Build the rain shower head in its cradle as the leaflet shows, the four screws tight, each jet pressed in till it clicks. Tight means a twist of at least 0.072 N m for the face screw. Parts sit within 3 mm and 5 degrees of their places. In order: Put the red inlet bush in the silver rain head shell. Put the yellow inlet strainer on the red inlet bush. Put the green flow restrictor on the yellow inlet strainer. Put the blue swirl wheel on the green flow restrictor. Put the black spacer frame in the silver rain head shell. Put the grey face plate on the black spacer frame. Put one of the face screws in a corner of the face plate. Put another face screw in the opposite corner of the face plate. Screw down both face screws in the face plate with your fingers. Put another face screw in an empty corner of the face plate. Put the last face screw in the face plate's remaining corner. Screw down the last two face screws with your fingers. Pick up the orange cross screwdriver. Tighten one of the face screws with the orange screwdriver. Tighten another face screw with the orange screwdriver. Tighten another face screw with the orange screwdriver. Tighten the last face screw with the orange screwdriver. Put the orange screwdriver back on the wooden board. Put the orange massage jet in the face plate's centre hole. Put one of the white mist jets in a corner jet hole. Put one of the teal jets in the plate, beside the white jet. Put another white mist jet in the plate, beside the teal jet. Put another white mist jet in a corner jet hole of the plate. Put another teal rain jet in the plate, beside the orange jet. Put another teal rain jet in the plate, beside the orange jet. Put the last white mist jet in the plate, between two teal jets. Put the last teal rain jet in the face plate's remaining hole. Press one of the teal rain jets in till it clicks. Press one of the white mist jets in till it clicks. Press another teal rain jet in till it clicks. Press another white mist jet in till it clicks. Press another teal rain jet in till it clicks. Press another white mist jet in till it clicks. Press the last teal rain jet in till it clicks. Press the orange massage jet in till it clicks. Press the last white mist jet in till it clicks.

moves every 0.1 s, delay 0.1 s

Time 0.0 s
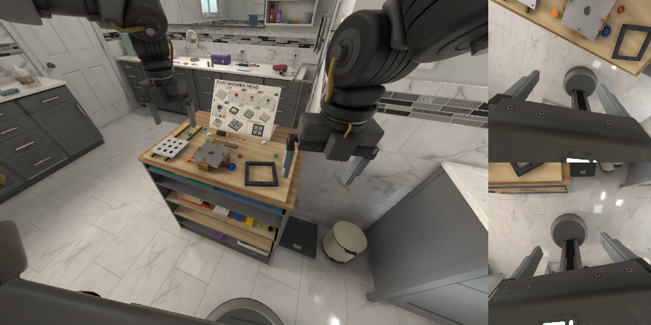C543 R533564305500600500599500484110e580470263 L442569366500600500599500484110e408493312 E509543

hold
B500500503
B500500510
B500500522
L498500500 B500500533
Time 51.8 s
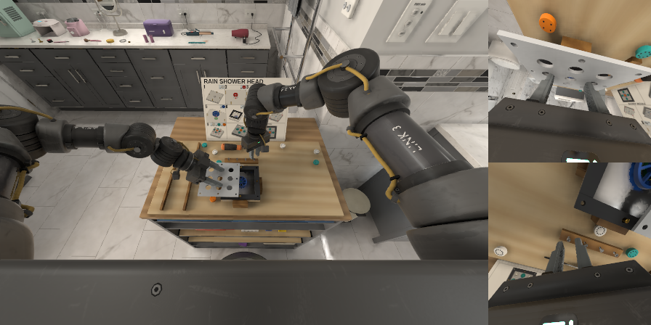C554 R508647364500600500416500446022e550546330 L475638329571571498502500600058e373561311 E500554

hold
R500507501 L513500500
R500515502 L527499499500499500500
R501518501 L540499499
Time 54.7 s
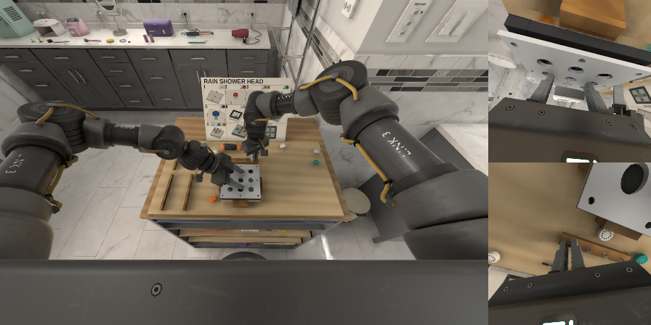C554 R508654364500600500416500446008e549551330 L495641329570571500501499600058e390565320 E500554

L503500501
L502501502
L501501503
L500501502
L499501501
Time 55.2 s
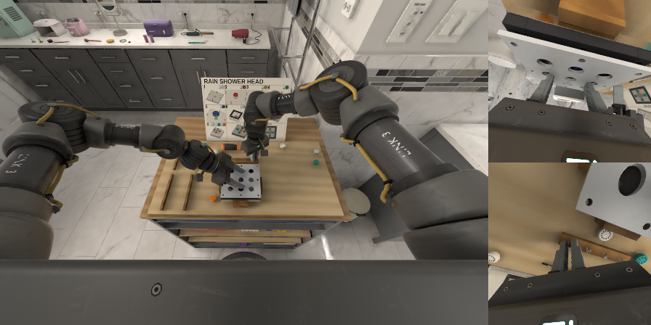C554 R508654364500600500416500446008e549551331 L496641330571571500501500600058e390565321 E500554

L500502500
L500503499500500500500
hold
hold
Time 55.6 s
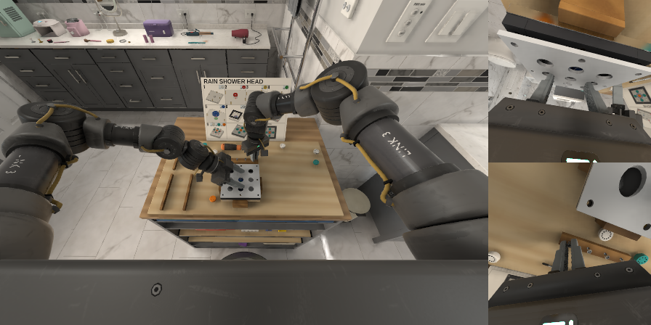C554 R508654364500600500416500446008e549551331 L495641330571571500500500600058e390566321 E500554

hold
hold
L501501500
L501502500
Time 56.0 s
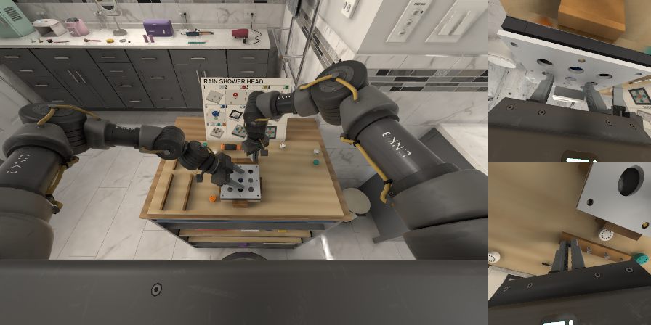C554 R508654364500600500416500446008e549551330 L495641329570571500500500600058e390566320 E500554

hold
hold
hold
L501500500500500500513
hold
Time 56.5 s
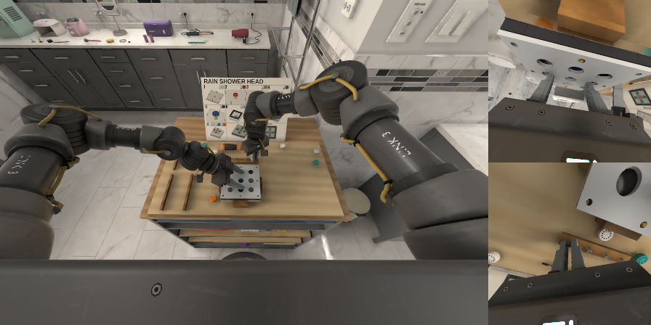C554 R508654364500600500416500446008e549551330 L495642329570571500500500600058e390566320 E500554

hold
hold
hold
hold
R500491500 L497489502500497501460
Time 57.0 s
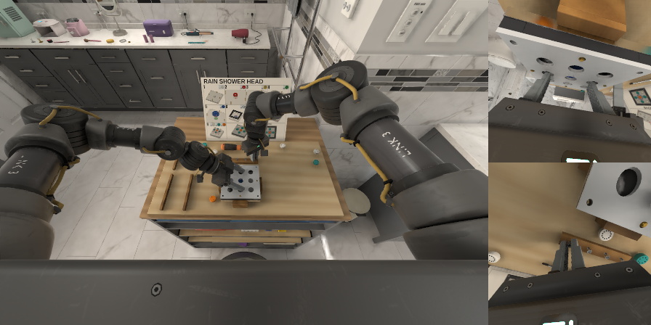C554 R508654364500600500416500446008e548551330 L495642329570571500500500600071e390567320 E500554

R500482499 L494479505499493503460
R500470491 L487481510498485505460
R500464480 L480491515497477508460
R501462469 L472498521496470511468
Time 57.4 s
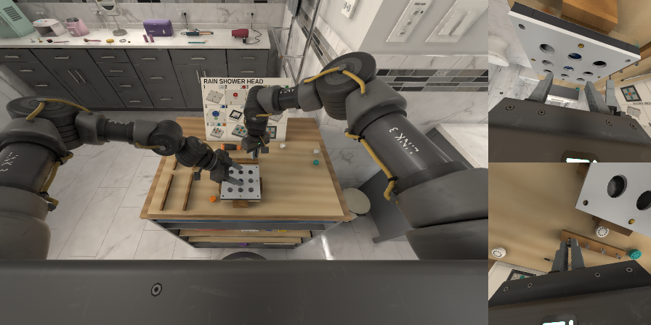C554 R508648363500600500416500446008e551546330 L493637331567574506490501599054e388562320 E500554

R501466459 L468500524495465513500e508478506
R502477451 L469502525494462513500e520473511
R503486446 L472501525493461513500
R502494444e508489498 L478501524492461512500
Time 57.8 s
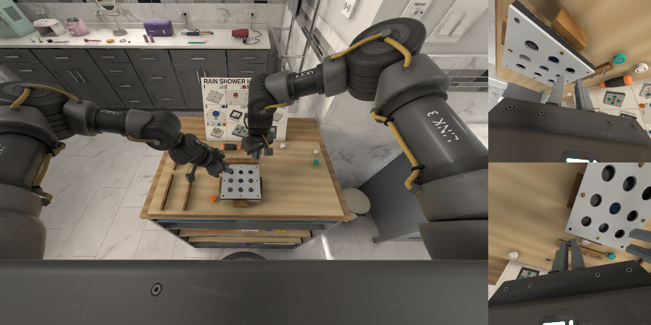C554 R509634347500600501416501446008e559534330 L481636341546584528445503584022e391553322 E500554

R502498443 L483501523490461511500
R501500443 L486501521488461509500
R501501445 L488501520486460507500
R501509459 L495507519486460504500
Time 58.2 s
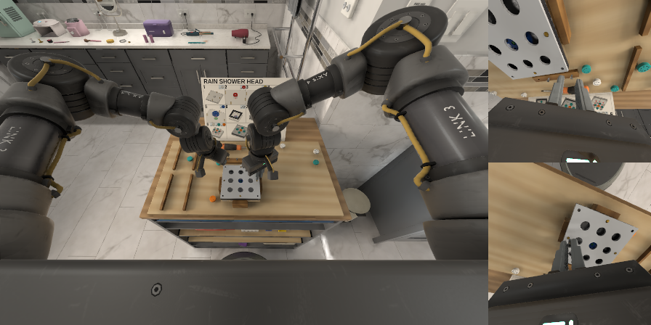C554 R509632325500600501416500446008e561531329 L472637350516593532409501542022e406545328 E500554

R500515476 L504513518486461501500
R499513490 L511518517486462499500
L514518517487464498500
L513516514488469497500
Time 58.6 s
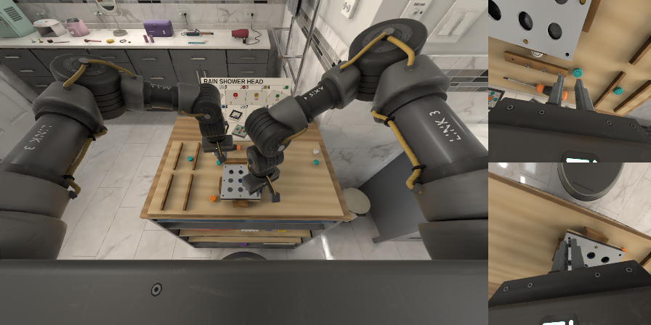C554 R509636313500600500416500446008e558535330 L473641358500599516401502488022e420548331 E500554

L511513511491474498500
L507508508494481499500
L505506505496488499500
L503503503498494499500
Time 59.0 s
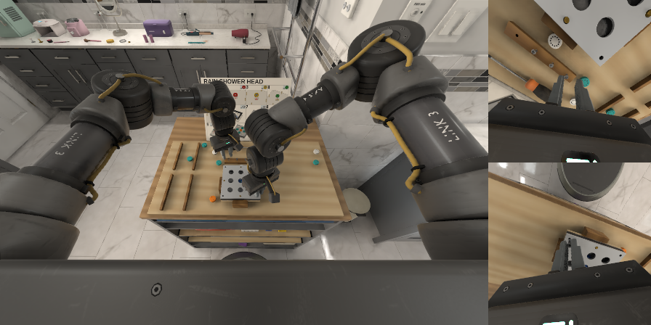C554 R509637313500600500416500446008e558535330 L478647363499600502413500451022e431555331 E500554

hold
hold
hold
R501501500 L499507502
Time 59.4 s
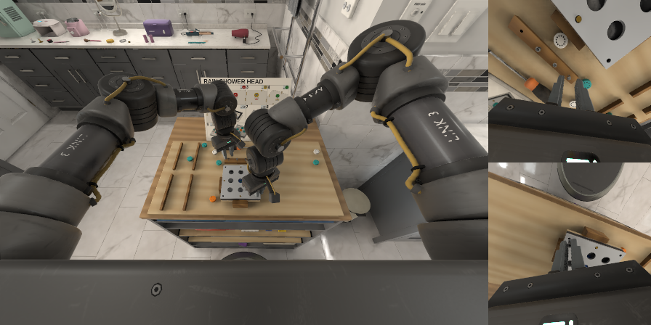C554 R509637313500600500416500446008e558535330 L478648363500600500416500446022e432556331 E500554

R501503500 L499515504
R501503500 L499517503e506507500
R500503500 L500513502
R500503500 L500507500
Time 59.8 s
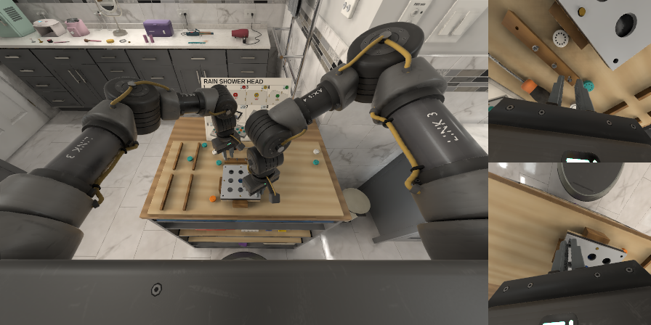C554 R510637313500600500416500446008e558536330 L478652364500600500415500447022e434559331 E500554

R500504500 L500503499
R500503500
hold
hold
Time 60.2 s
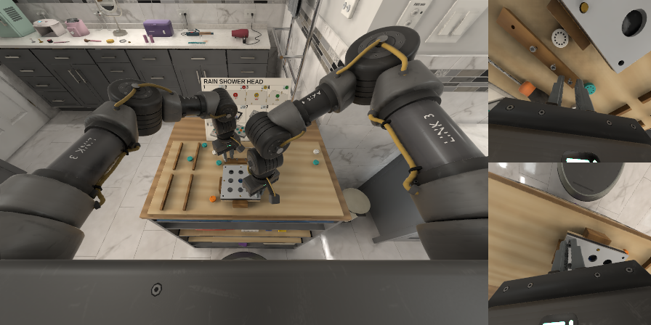C554 R510639313500600500416500446008e558537330 L478654365500600500415500447022e434560331 E500554

hold
R500502499 L500500500500500500478
R500504500
R500504500
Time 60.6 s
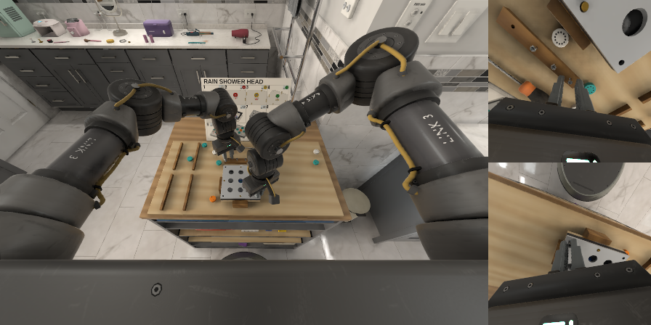C554 R510640313500600500416500446008e558538330 L478654365500600500415500447019e434559331 E500554

hold
hold
hold
R500504500
R500508500
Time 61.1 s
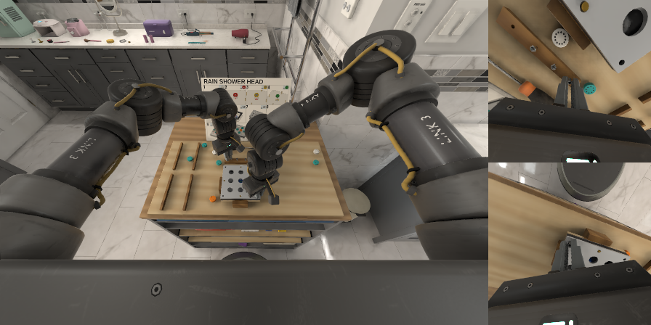C554 R510640313500600500416500446008e558539330 L478654365500600500415500447008e434560331 E500554

R500507500
R501503500
hold
hold
L500491500
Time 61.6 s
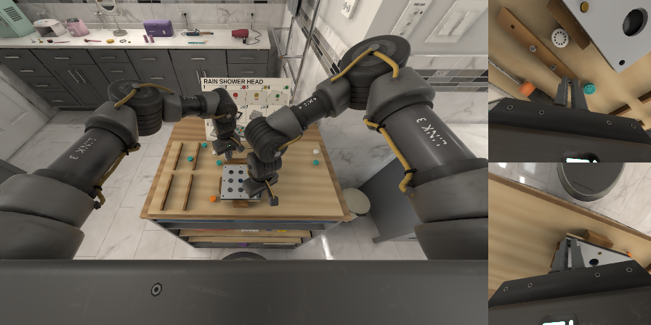C554 R509642313500600500416500446008e558540331 L478654365500600500415500447008e434560331 E500554

L500481499
L500472493e492476502
L499468485e487470501
L498466475e482467500
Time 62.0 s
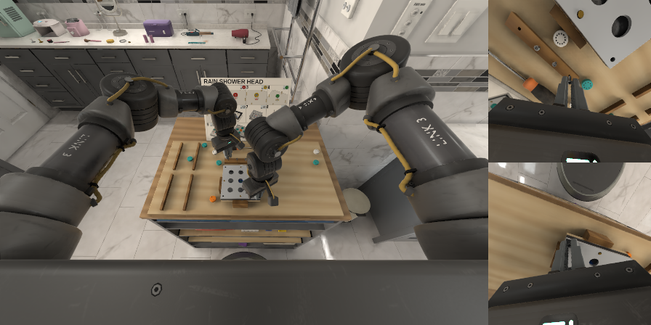C554 R509642313500600500416500446008e558540331 L478648364500600500416500447008e432555331 E500554

L498469467e483467498
L498475464
L497483466e487479497
L498498479e495489499
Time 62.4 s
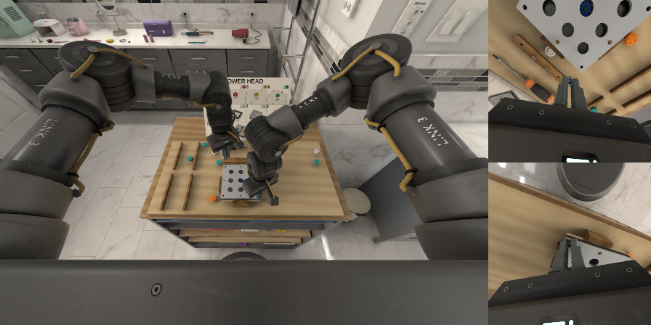C554 R509642313500600500416500446008e558540331 L477634352500600501415500447008e425541331 E500554

L500510491e502498500
L501511498
hold
hold
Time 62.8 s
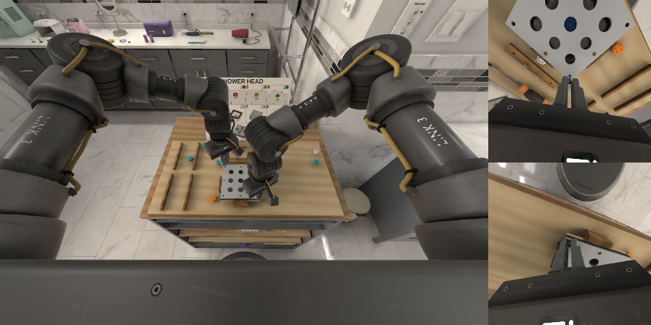C554 R509642313500600500416500446008e558540331 L477636346500600500415500447008e425539331 E500554

L500500500
hold
L500501500
L499502501
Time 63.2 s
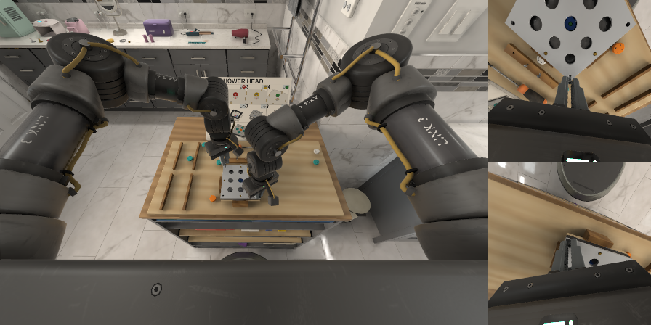C554 R509642313500600500416500446008e558540331 L477636346500600500415500447008e425539331 E500554

L499503500
L500503500
L500503500
L500504501
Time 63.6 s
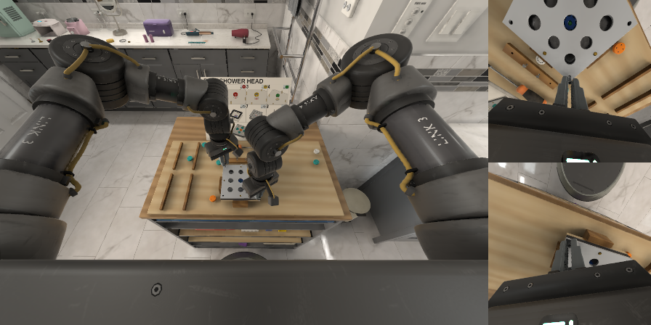C554 R509642313500600500416500446008e558540331 L477637346500600500415500447008e425540331 E500554

L500504500
hold
hold
hold
L500502500
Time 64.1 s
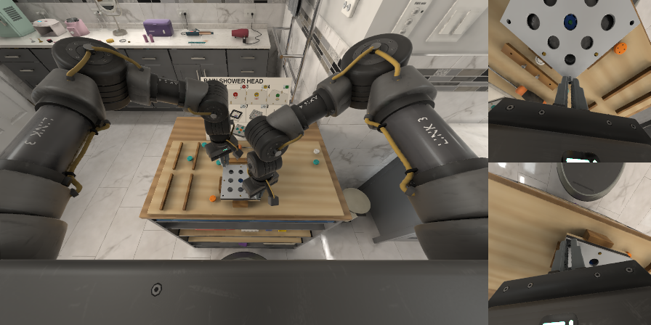C554 R509642313500600500416500446008e558540331 L477638346500600500415500447008e425541331 E500554

L500504500
L500504500
hold
hold
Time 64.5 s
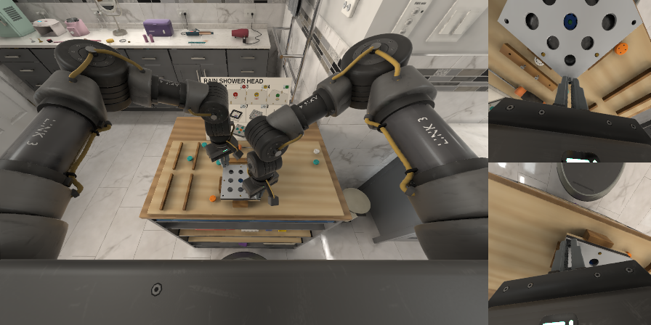C554 R509642313500600500416500446008e558540331 L477639346500600500415500447008e425542331 E500554

hold
L500505500
L500509500
hold
L500502501
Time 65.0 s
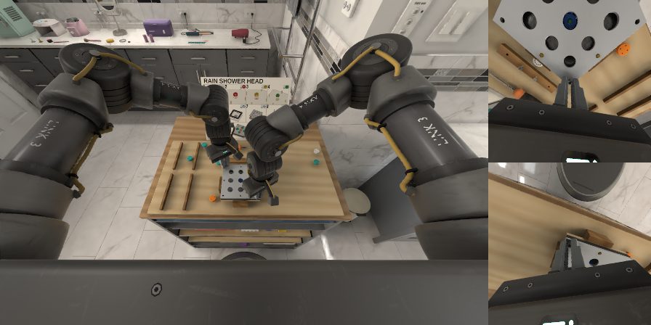C554 R509642313500600500416500446008e558540331 L476642346500600500416500447008e425543331 E500554

hold
hold
R501501500500509500500 L501501500500508500500
R501501500500520500500e499500500 L501501500500520500500
R501501500500533500500 L501501500500536500500
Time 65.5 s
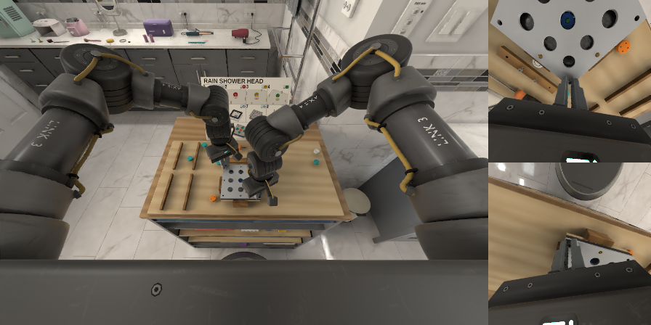C554 R510642313500600500412500453008e558540331 L477642346500600500412500453008e425543331 E500554

R501501500500544500500 L501501500500549500500
R501501500500550500500 L501501500500556500500
R501501500500551500500 L501501500500557500500
R501501500500552500500e503505500 L501501500500557500500e508486499
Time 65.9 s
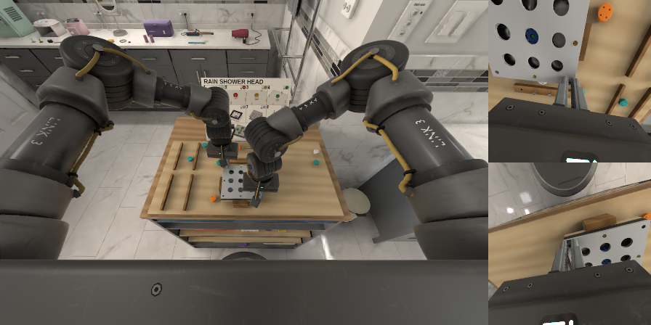C554 R509642313500600500401500513008e559542331 L477643346500600500402500520008e427541331 E500554

R501501500500552500500 L500501499500557500500
R501501500500552501500 L500501499500557500500
R501501499500552501500 L500501499500558500500e503494499
R501501499500551500500 L500501499500557500500
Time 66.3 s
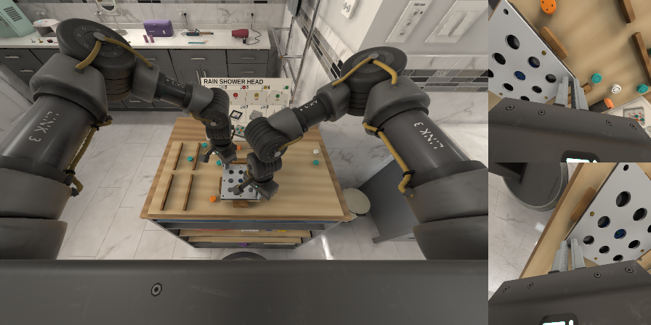C554 R509642313499600501435499576008e560545331 L477643346500600500447500585008e430535330 E500554

R501501499499551500500e501504500 L500501499500558500500e500501500
R501501499499551500500 L499501499500558500500
R501501499499552500500 L499501500500557500500e498504501
R501501499499552500500 L499501500500557501500
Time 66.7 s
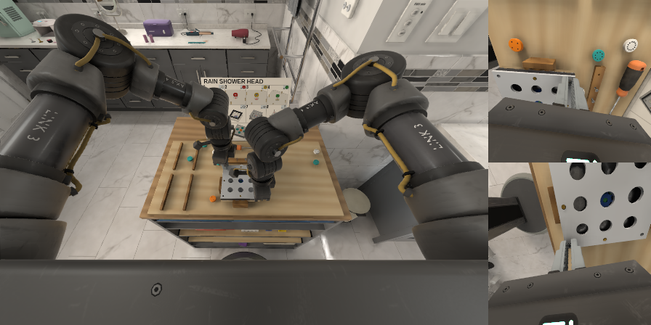C554 R509642313500600501501499600008e560546331 L477642346501600500526500597008e431534330 E500554

R501501499499552500500 L499501500500558501500
R501501499499552500500e503506500 L499501500500558501500
R501501498499548500500e498494500 L499501500500553500500
R501501498499531500500e497488500 L499501500500535500500
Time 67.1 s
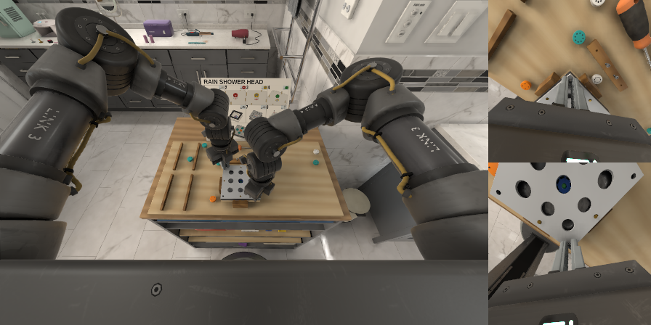C554 R509642313500600501568500574008e561549331 L477642346500600500588500548008e433532330 E500554

R501501498499513500500
hold
hold
R501501499499490500510 L499501501500491500510
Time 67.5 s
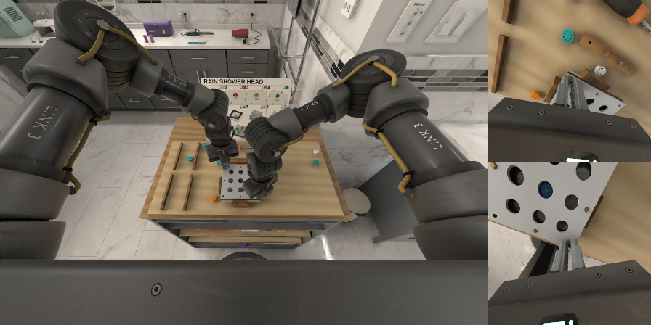C554 R509642313500600501581500559008e560546331 L477643345500600500596500528008e434530329 E500554

R501500499500479500507 L500501501500479500507
R501500499500462499500 L500500501500462500500
R501500499500447499500 L500499500500449501500
R500500500500440500500e496491499 L500500500500441500500
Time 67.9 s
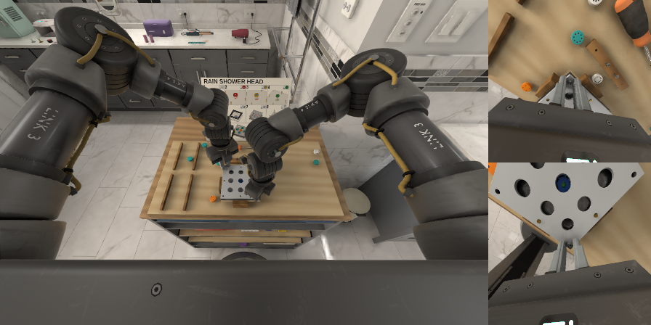C554 R509643313500600501553499585015e560545331 L477643346500600500579500561015e432532329 E500554

R500500500500438500500 L500500500500440500500
R499499500500438500500 L500500500500440500500
R500499500500439500500 L500500500500440500500
R500500500500439499500 L500500500500440500500
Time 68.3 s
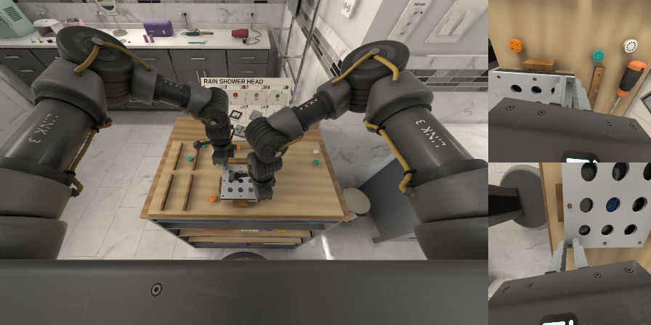C554 R509642313499600500469500595015e559542331 L477643346500600500505500600015e429537331 E500554

R501500500500438499500e494491499 L500500500500440500500
R500500500500438500500 L500500500500440500500
R500500499500438500500 L500500499500440500500e497511500
R499500499500439500500 L500500500500440501500
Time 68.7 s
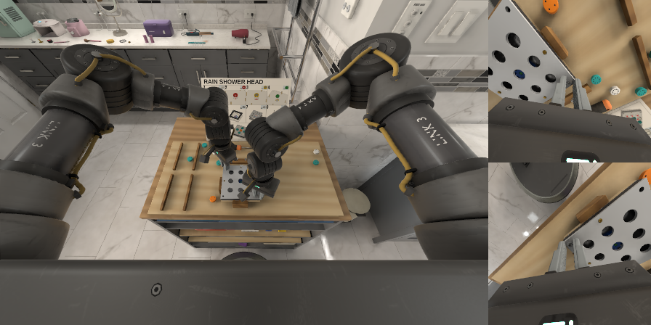C554 R510643313500600500407500537015e557540331 L477643346500600500428500570015e425544331 E500554

R500500500500438500500e495492499 L500500499500440500500
R500499501500438500500 L500500500500439500500
R500500500500439500500 L500500500500440500500e500503500
R500501499500438500500 L500501499500440500500
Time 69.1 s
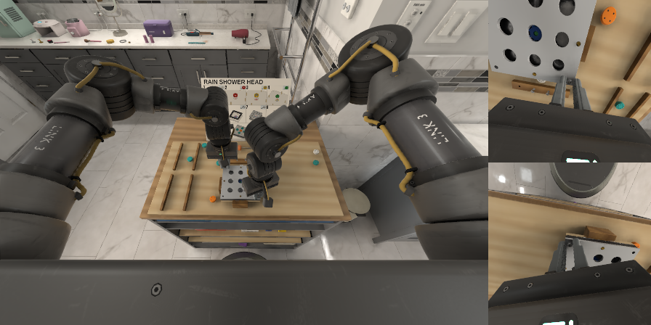C554 R509643313500600500412500452015e555537330 L476643346500600500400500491015e423548331 E500554

R500500500500438500500e495492498 L501499500500440500500e502497501
R500500500500438500500 L500500499500439500500
R500499500500439500500 L500500500500440500500e501498500
R500500500500439500500 L500500500500440500500e501500500
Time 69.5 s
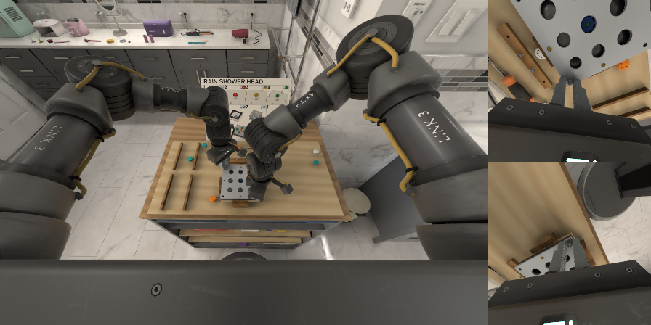C554 R509643313500600500480500402015e553534329 L476643346500600500441500419015e423548331 E500554

R500500500500438500500 L500500501500440500500e501500500
R501500500500438500500 L500500499500440500500e500500500
R500499500500439500500 L500499500500440500500e498501501
R500500499500439500500 L500500500500440500500e501499500
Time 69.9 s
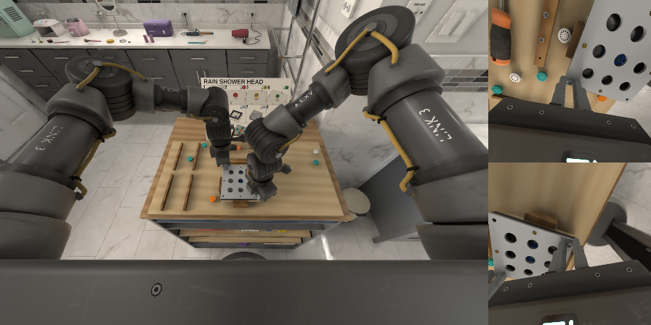C554 R510643313500600500563500422015e552531329 L476643346500600500522501402015e423548331 E500554

R500500499500438500500 L500500500500440500500e501500500
R500500500500438500500 L500500500500440500500
R500500500500443500500 L501500499500444499500e496507500
R500500500500463500500 L500500500500463500500
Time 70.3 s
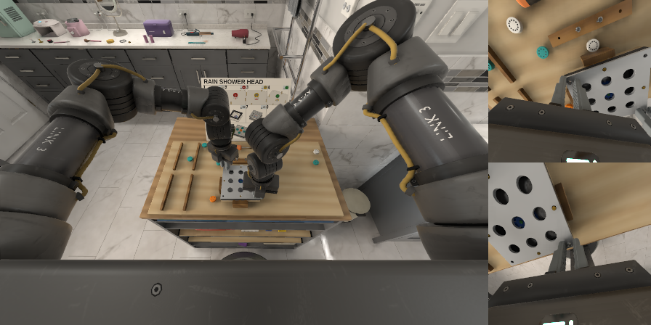C554 R509643313500600500600500498015e550529328 L477643346500600500588500452015e423549331 E500554

R500500500500485500500 L500500500500485500500
hold
hold
hold
R500500500500509500492 L500500500500509500492
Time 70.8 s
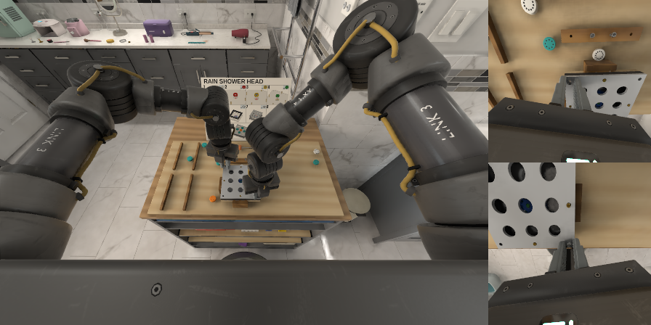C554 R509642313499600500598500521015e549527328 L477642346500600500596500474015e423550331 E500554

R500500500500520500500e499500500 L500500500500521500500
R500500499500538500500 L500500500500537500500e504488500
R500500499500552500500 L500500500500551500500
R500500500500560500500 L500500500500559500500
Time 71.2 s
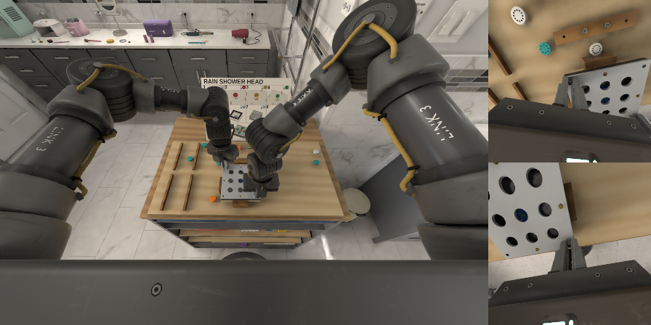C554 R509643313500600501600500493008e549528328 L477643346500600500585500448008e424548331 E500554

R500500499500561500500 L500500500500560500497
R500500499500562500497e505506502 L500500500500560500500e506486500
R500500499500562500500 L499500500500560500500
R500500499500562501500 L499500500501560500500
